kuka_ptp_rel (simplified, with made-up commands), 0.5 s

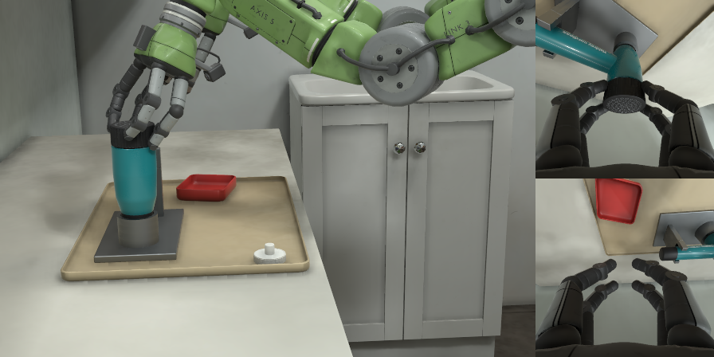R joints 4 -11 67 73 134 130 41, 578 -231 206, 44 -1 -90, 3 100 0, 21, tips 18 -19 146, 18 18 147, -18 18 147, -18 -18 147. L joints -29 23 28 71 107 130 91, 625 16 170, 43 24 -87, -49 87 0, 43, tips 19 29 146, 18 -30 146, -18 -30 146, -18 29 146. Torso joints 708. Base. Camera 492 1083 384, -4 -96 -26, -100 5 -2

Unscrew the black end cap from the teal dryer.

R: PTP_REL {A1 0.00, A2 -0.15, A3 0.12, A4 0.12, A5 -0.06, A6 0.09, A7 -0.06}
R: GRIP(21.0)
L: PTP_REL {A1 -1.58, A2 18.25, A3 -8.99, A4 -20.04, A5 -14.78, A6 13.31, A7 25.41}
L: GRIP(27.9)
L: SET_thumb({thumb_x 0.9, thumb_y 13.7, thumb_z 6.5})
L: SET_index({index_x 0.0, index_y -18.3, index_z 9.9})
L: SET_middle({middle_x 0.0, middle_y -18.7, middle_z 10.8})
L: SET_ring({ring_x 0.0, ring_y 18.2, ring_z 10.0})
